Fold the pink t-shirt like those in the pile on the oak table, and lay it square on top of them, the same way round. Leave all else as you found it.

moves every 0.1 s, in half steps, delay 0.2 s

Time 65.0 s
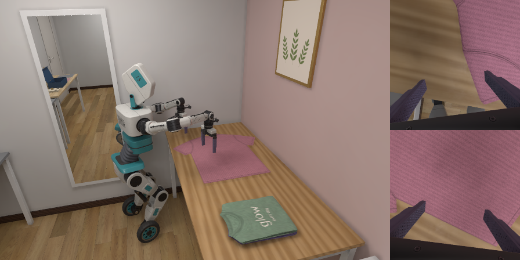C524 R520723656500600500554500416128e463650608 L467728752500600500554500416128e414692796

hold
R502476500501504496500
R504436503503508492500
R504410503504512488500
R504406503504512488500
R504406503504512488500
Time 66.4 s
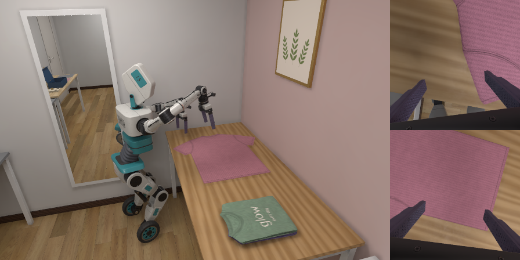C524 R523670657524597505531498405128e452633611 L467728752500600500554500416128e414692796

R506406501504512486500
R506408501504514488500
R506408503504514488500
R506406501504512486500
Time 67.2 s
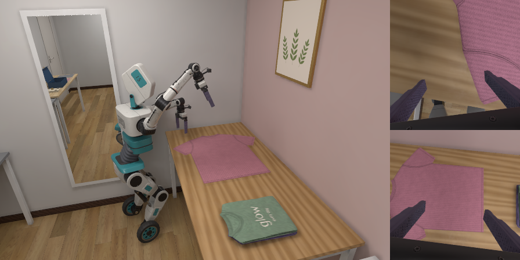C524 R524630658541591506514500401128e447618625 L466728752500600500554500416128e414692796

hold
R501504494500502500500
R508520463500512500500
R515538430502524502500
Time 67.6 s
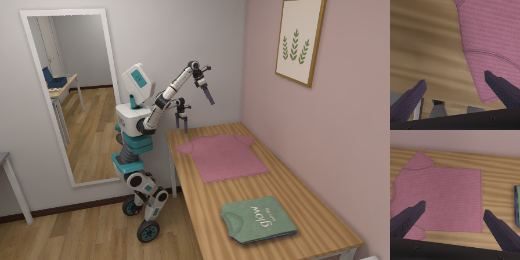C524 R525630658542591505512500401128e446617626 L467728752500600500554500416128e414692796

R518546412501528504500
R516546409501528504500
R516546413501528504500
R516546413501530504500
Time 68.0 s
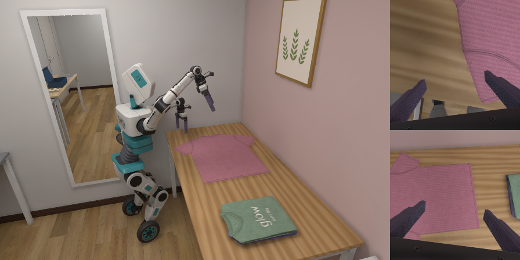C524 R528639640540592498493501400128e446623617 L467728752500600500554500416128e414692796

R516546411501530504500
R516546411501528504500
R516546413499528504500
R516546413499530504500
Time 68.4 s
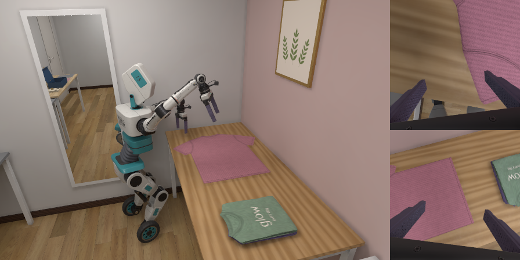C524 R532649621536593492472502404128e447629611 L467728752500600500554500416128e414692796

R516546413501530504500
R516546413501530504500
R516546413499528504500
R514544413499528504500
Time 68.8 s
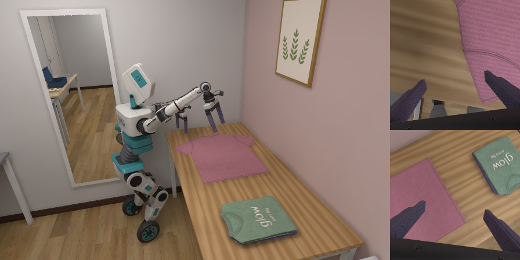C524 R535659602530594485451502413128e450634608 L467728752500600500554500416128e414692796

R514544413499530504500
R516544415500528502500
R514540427500524502500
R512532439500520502500
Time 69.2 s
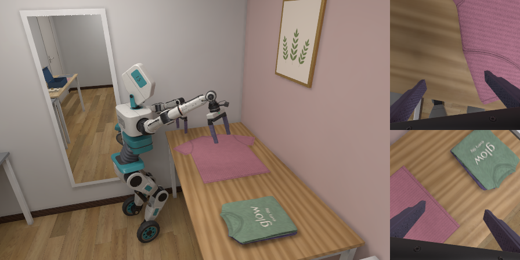C524 R538669583523595480433501426128e456638610 L467728752500600500554500416128e414692796

R512526449500518502500
R507516467500512502500
R504506488498504500500
hold
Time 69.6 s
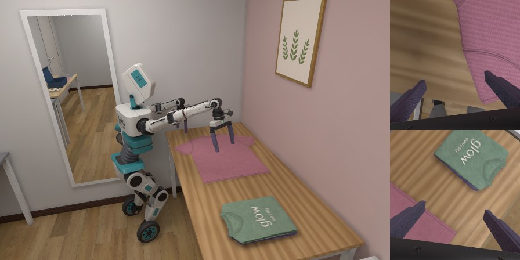C524 R540676572519596478424500435128e466642617 L467728752500600500554500416128e414692796

hold
R497506518502502500497
R492512539502502502494
R484512550502502502500
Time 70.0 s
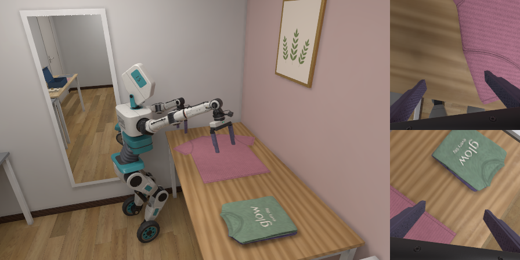C524 R540676574519596478424500435128e463641614 L467728752500600500554500416128e414692796

R483514556504502503500
R482518562506500503496e474500476
R481518566506500503491e477500480
R481518570506502503500
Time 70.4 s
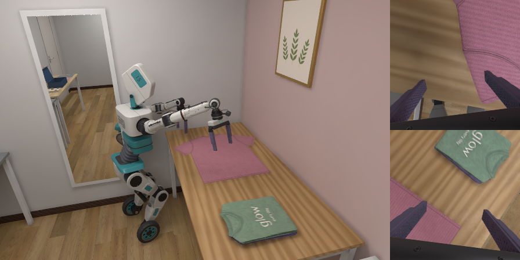C524 R537679586517596479423500436117e455641607 L467728752500600500554500416128e414692796

R480520574505502505495
R477522579507502505500
R477522581508502503495
R477524583508504503500
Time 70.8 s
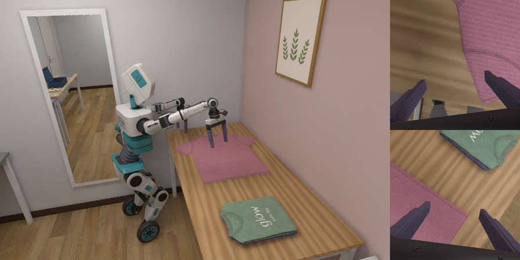C524 R532683602514597482422500438108e452642603 L467728752500600500554500416128e414692796

R476524587507504505494
R477524592505502505500
R475524593505502505494
R475526593507502505500
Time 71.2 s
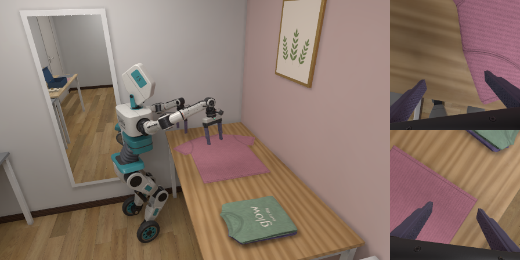C524 R527689621512598485420500440097e452642603 L467728752500600500554500416128e414692796

R475526591507502505495
R475524591508502503500
R477524594508502503494
R477524592507504505500
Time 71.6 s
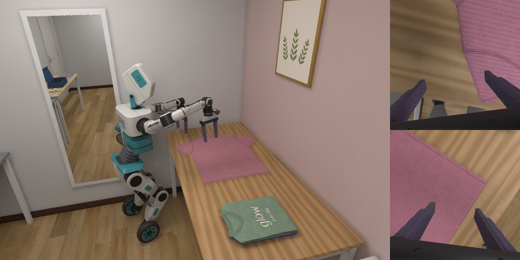C524 R521694641508599489419500441086e454640607 L467728752500600500554500416128e414692796

R478524590507504505495
R478522586508502503500
R479520584508502503495
R479520582508502503500
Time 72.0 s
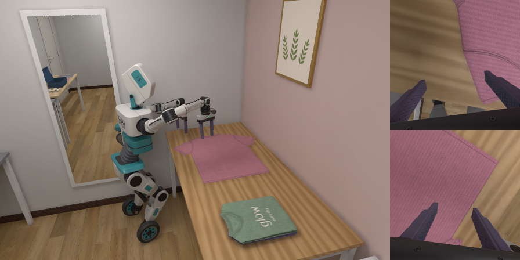C524 R516699660505600492417499444075e458635614 L467728752500600500554500416128e414692796

R481520578508502503496
R482520572506502503500
R483518568506502503497
R484516562506502503500
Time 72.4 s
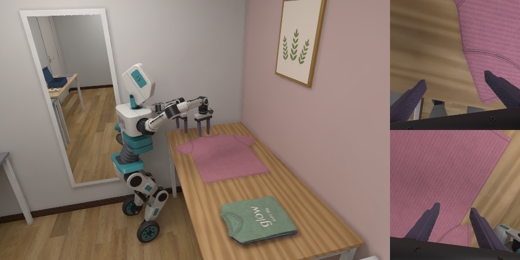C524 R512704677502600496416499445066e462632623 L467728752500600500554500416128e414692796

R485514558506502501497
R486514552506502501500e514500525
R489512545e520510517
R494508525502500502500
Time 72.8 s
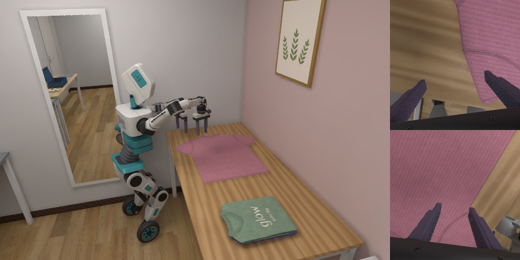C524 R508707690501600499416500446060e465630630 L467728752500600500554500416128e414692796

R499502508
R500500500502500500500
R500500500
B499500500
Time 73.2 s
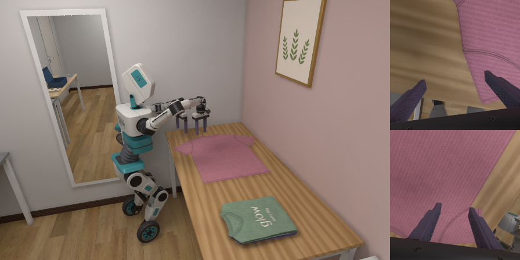C524 R507708693500600500415500447060e466631631 L467728752500600500554500416128e414692796

B491500500
B477500499
B462500499
B450500499
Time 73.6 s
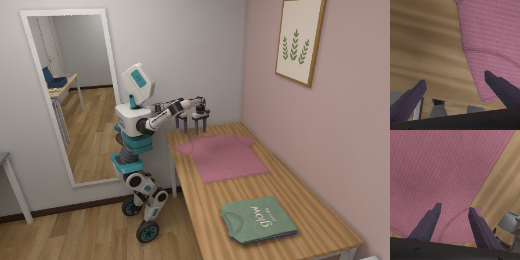C524 R504709691499600500415499447060e463631629 L463729750500600500554500416128e410692794

B445500498
B447500498
B454500499
B466500499
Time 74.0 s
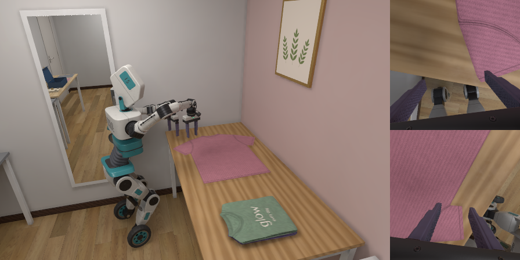C524 R484708678500600500415500447060e443631616 L444728737500600500553500415128e392692781

B481500499
B495500499
B502500495
B502500489
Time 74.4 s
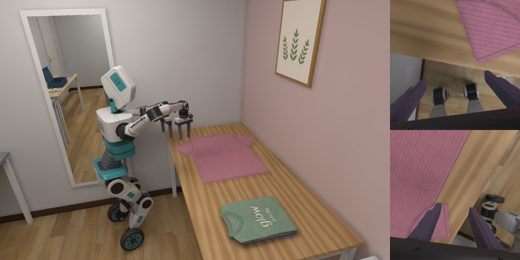C524 R476708672500600500415500447060e434631610 L436728731501600500553500415128e383692776

B500500483
B499500477
R500500498 L500500498 B500500471
B500500466
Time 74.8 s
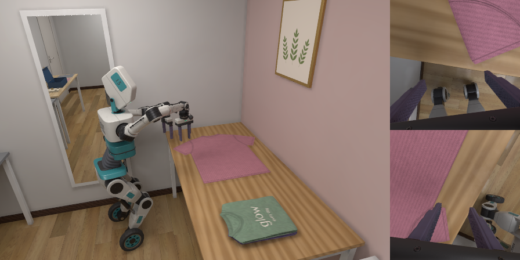C524 R476708666500600500413500451060e431631606 L438728727500600500549500413128e388692774

B500500461
B499500456
B499500451
B500500446
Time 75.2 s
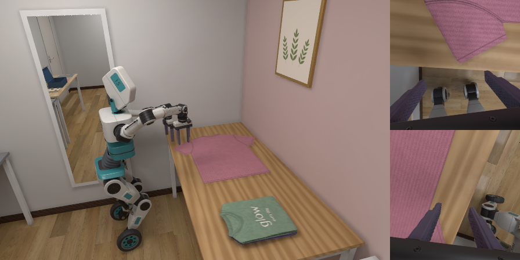C524 R473708649500600500407500462060e422631595 L443728715500600500538500408128e399692767

R498500498 B500500442
B500500438
L500500498 B500500434
B500500430
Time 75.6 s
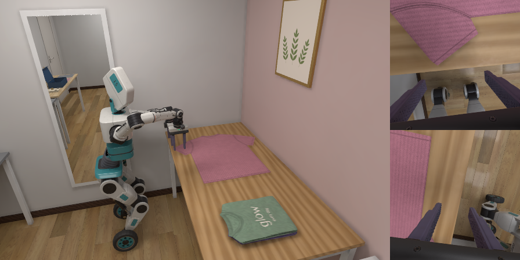C524 R465708626500600500402500479060e405632581 L447728696500600500522500402128e412692755

B500500427
B500500424
B500500421
B500500419
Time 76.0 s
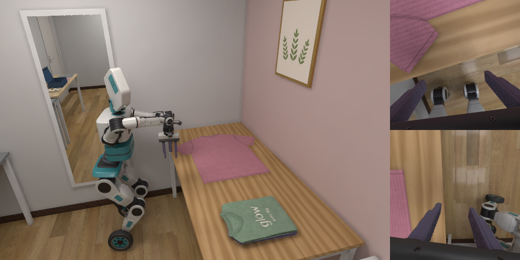C524 R449708599500600500400500501060e381632569 L447728671500600500500500400128e426692736

B500500418
B500500417
B500500416
B500500415
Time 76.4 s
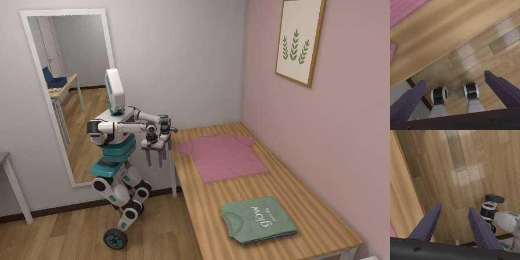C524 R425708574500600500403500526060e351632562 L441728644500600500475500403128e437691713

B500500415
B500500415
B500500416
B500500417
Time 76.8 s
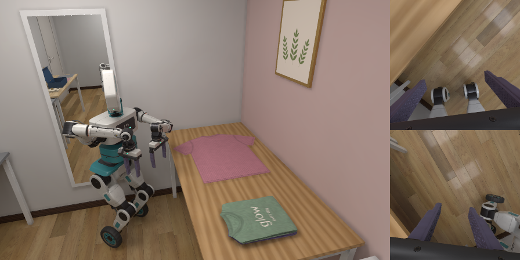C524 R394708555500600500413500550060e319632562 L427728619500600500451500413128e441691686

B500500418
B500500420
B500500423
B500500425
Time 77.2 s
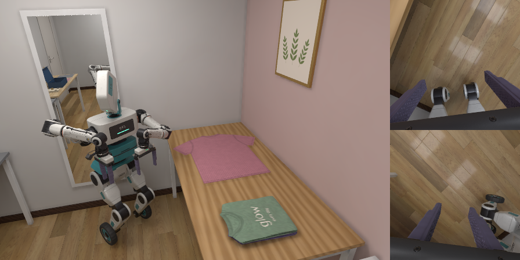C524 R360708545500600500428500570060e290632571 L408728598500600500431500428128e438691660

B500500428
B500500432
B500500435
B500500439
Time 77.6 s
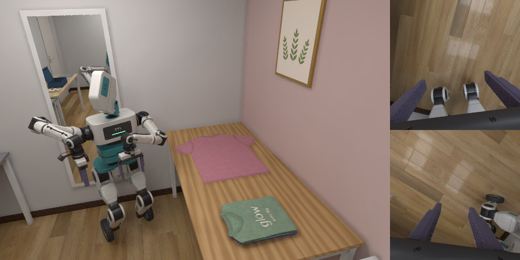C524 R329708544500600500445500584060e266632584 L388728585500600500417500445128e431691638

B500500443
B500500448
B500500453
R502500500 B500500458
